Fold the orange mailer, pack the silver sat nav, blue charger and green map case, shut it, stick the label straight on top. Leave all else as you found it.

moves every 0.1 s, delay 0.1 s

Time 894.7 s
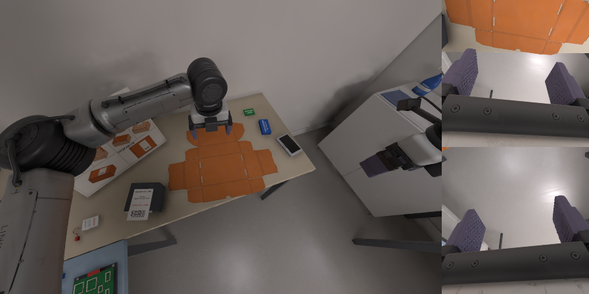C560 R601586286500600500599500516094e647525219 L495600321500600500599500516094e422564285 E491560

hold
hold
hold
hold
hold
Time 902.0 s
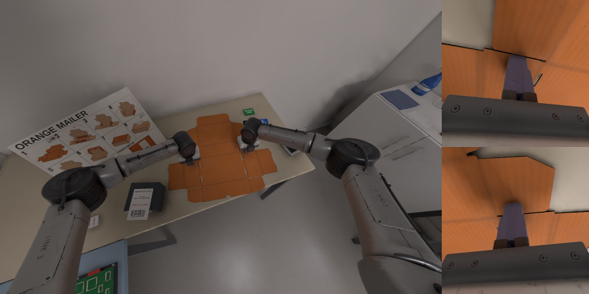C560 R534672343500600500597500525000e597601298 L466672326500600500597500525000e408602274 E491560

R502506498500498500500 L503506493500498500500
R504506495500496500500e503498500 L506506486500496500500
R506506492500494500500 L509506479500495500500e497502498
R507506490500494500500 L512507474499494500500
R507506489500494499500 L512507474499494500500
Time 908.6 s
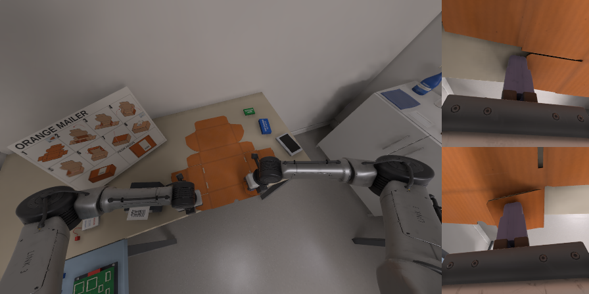C560 R534670295485599495595516527000e618601286 L472672277500600500596500528000e394607262 E491560

hold
R502508500500500499500
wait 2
L504502500
L505501501500500498500
L505500501502500492500
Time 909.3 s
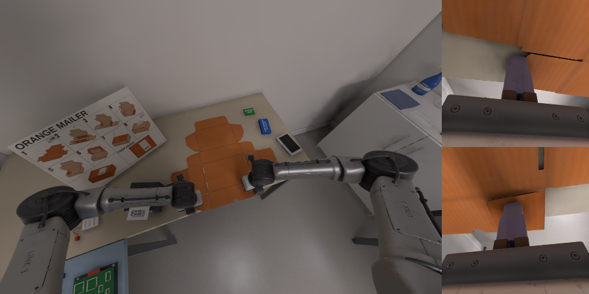C560 R534670295491600497596509528000e617601288 L472672277500600500596500528000e394607262 E491560

L505498501504500485500
L506497501506500481500
L506497501506500480500
L506496501506501480500
L507496501506501480500e482501477
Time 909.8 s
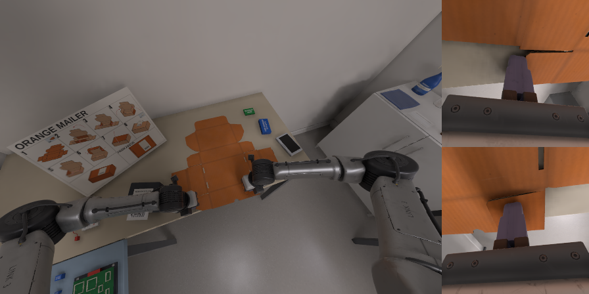C560 R535670295491600497596509528000e617601288 L473671277528596508592470527000e384609251 E491560

R501508499 L508496501506500480500e484501478
R501508499500500500500 L509496502506500480500
L510495502505500481500
L511494502504500484500
L514491503502500493500
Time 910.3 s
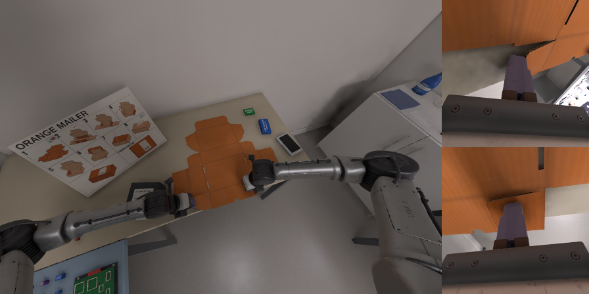C560 R535670295492600498596508528000e617601287 L474669278555582516578442523000e376609240 E491560

L517488504500501501500
L516486504498501506500
L515486504498500508500
L518489504498500507500
L520493505498500506500
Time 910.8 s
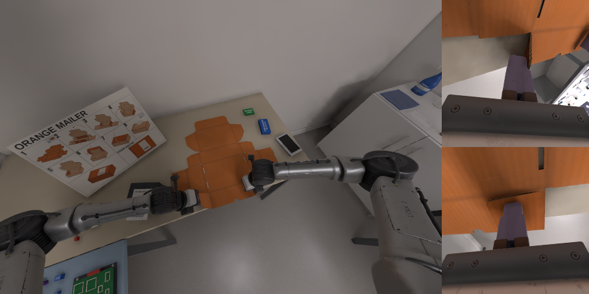C560 R535670295492600498596509528000e616601287 L483663280549586514583449524000e383610249 E491560

L521497505498500505500
L522501505498500505500e525502524
L521505505498500508500
L519509505497500512500
L516513504495500516500
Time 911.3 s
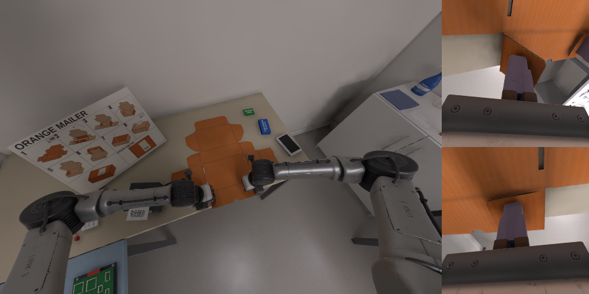C560 R535670295492600498596509528000e616601287 L494664283537592511589462526000e397611262 E491560

L512516503495500518500
L506519501495500518500
L501519499495500517500
L499513499497500511500
hold
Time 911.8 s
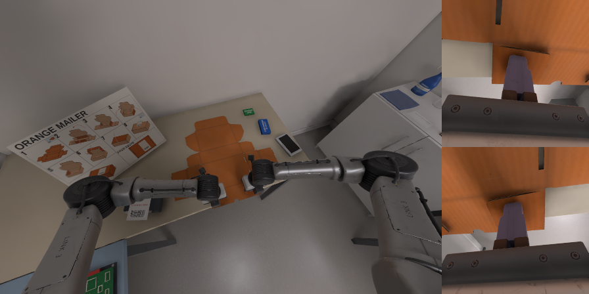C560 R535670295492600498596509528000e616601287 L498671284509600503596490528000e413611272 E491560

hold
R501495498500500499500 L497495498499500501500
R504483499500500498500 L494482497499500502500e497486506
R511475502 L488474497
R518475506 L482475496
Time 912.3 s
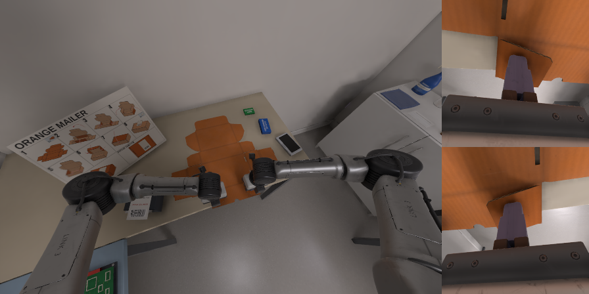C560 R537664295494600498596507528000e619598287 L495664283507600502596493528000e412606274 E491560

R525482507 L476483493
R528490508 L472490492
R523497510 L475496497
R516500514 L479500504500500501500
R513503523501500499500 L477503513
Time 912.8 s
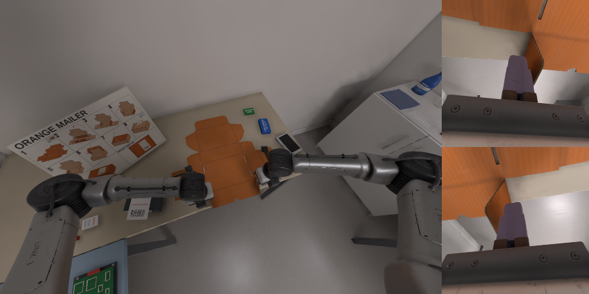C560 R548659300493600498596507528000e628592282 L483659282507600502596493528000e400602269 E491560

R513504534501500498500e498493504 L472505522499500502500
R507506541 L471506531
R502506547501500498500 L474506538500500502500
R498507548 L476507542500500502500e497492501
R496507548501500498500 L478508543e501492504
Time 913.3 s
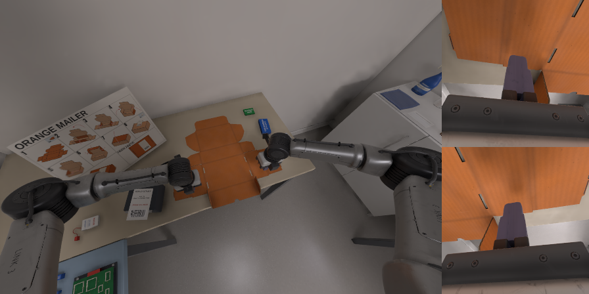C560 R551662322496600499596504528000e622591287 L469662298504600501596496528000e394598266 E491560

R495507548 L478507543500500502500
R495507548501500498500 L478507543
R496507546 L479507541500500502500
R497507543501500498500 L481507538
R498505533 L486505529500500501500
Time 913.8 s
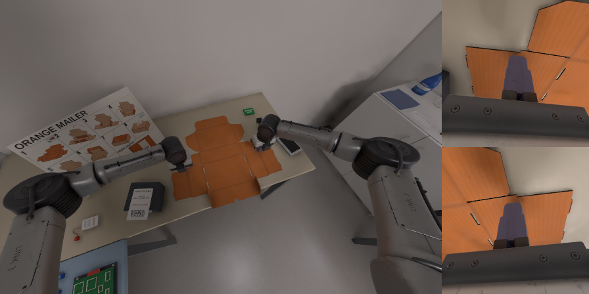C560 R549666346499600499596501528000e608594295 L458666320501600500596499528000e397597269 E491560

R498503521e483500509 L490503519
R499502509 L495502508500500501500
R500501503
R500501500 L501501500
hold
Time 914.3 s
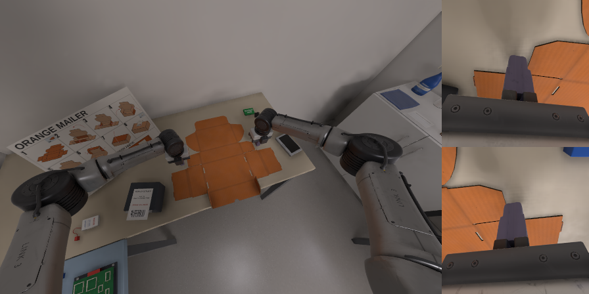C560 R549667352500600500596500528000e604594297 L455667325500600500596500528000e399597270 E491560

hold
hold
R501504501 L501504500
R502508502 L502508500
R502510502 L502510501
R501509502 L502509501
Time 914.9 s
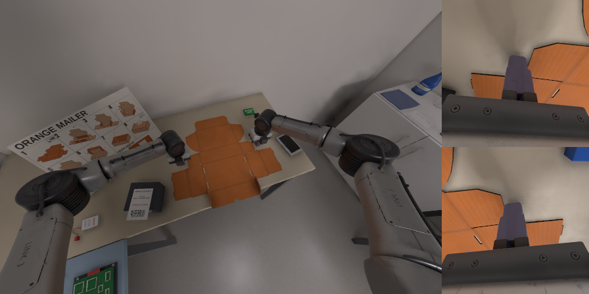C560 R549669352500600500596500528000e603595297 L456669325500600500596500528000e400599270 E491560

R499509501 L502508501
R498508500 L503508501
R495506498 L506506501
R493503498 L508502502
R492502497 L508502502
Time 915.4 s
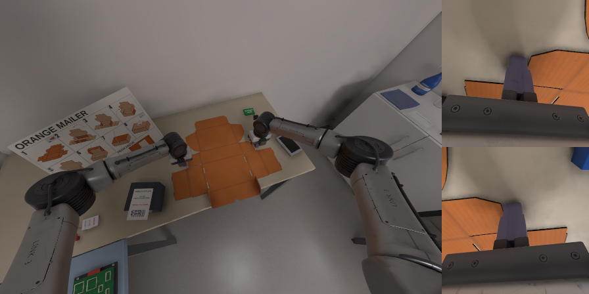C560 R548672352500600500596500528000e601597297 L458672326499600500596501528000e403601271 E491560

R493502497 L505502501500499498500e502498502
L505500500502499492500
L506498500504500485500
L506497501506501481500
L507496501506500480500
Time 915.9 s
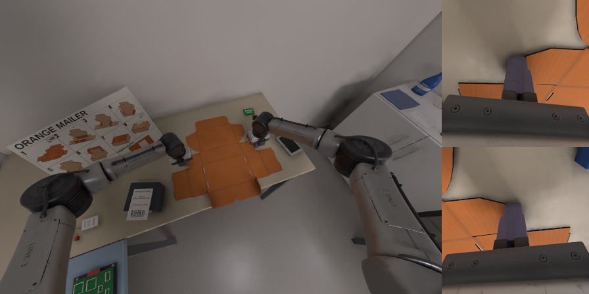C560 R548672352501600500596499528000e601597297 L459672326516599504595484528000e398602267 E491560

L508496501506500480500
L509496501506500480500
L510496501506500480500
L511496502506501480500
L512496502506501481500
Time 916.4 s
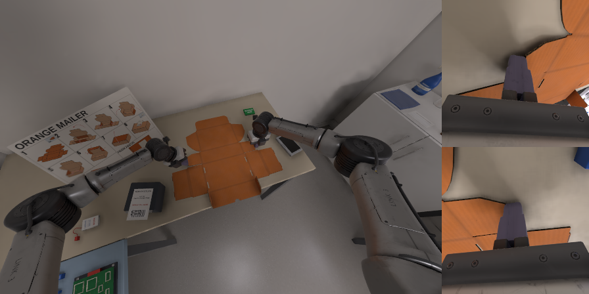C560 R548672352501600500596499528000e601597297 L460670326546588514584452525000e390608258 E491560

L513495502505500484500
L516492503502500492500
L518489504500500501500
L515486505499500507500e508484517
L516487504498500508500e511484519
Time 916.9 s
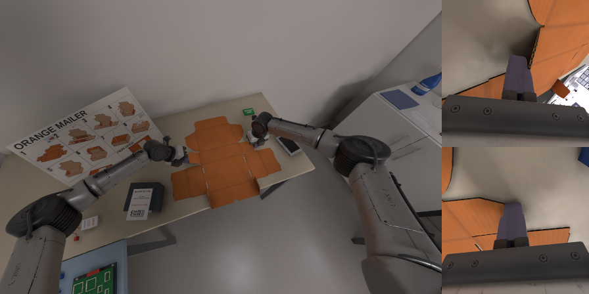C560 R547672352500600500596499528000e601597298 L466665328553583516580444523000e391608259 E491560

L519490504498500507500
L521494505498500506500
L523498505498500505500
L523501505498500505500
L520504505498500509500
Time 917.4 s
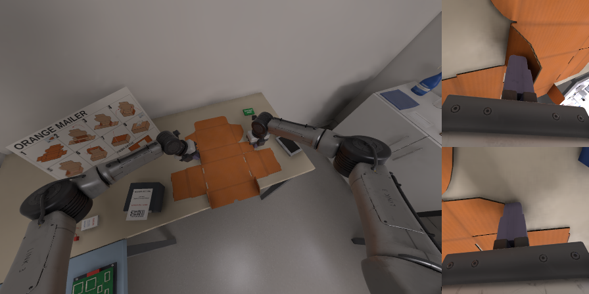C560 R547672352500600500596500528000e601597297 L477662331544589513585454525000e400605268 E491560

L519508506497500512500
L516513505496500515500
L513516504495500517500
L507519501494500519500
L502519500495500518500
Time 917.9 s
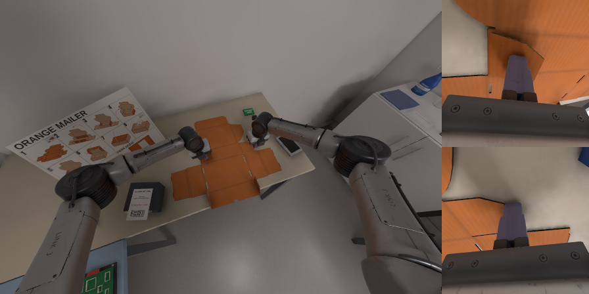C560 R547672352500600500596500528000e601597297 L485669333518598505594481528000e417603278 E491560

L498512499497500511500
L498509499499500504500
hold
hold
R495501498
R494501498499499502500
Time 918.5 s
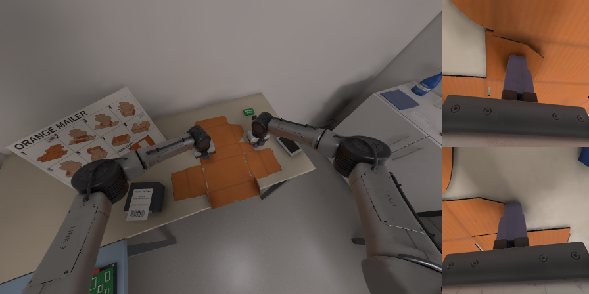C560 R547672352500600500596500528000e601597297 L485670334509600503596491528000e422602280 E491560

R494499497497499508500
R494498497496500515500
R494497497495500519500
R494497497494500520500
R492497497494499520500
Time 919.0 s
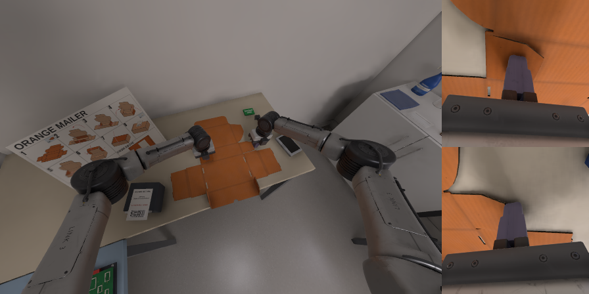C560 R546671352478597493593523527000e605600294 L485670334509600503596491528000e422602280 E491560

R491497497494499520500
R491497496494500520500e504509494
R490497496495500519500 L499508498
R489497495495500518500
R487497495495499515500
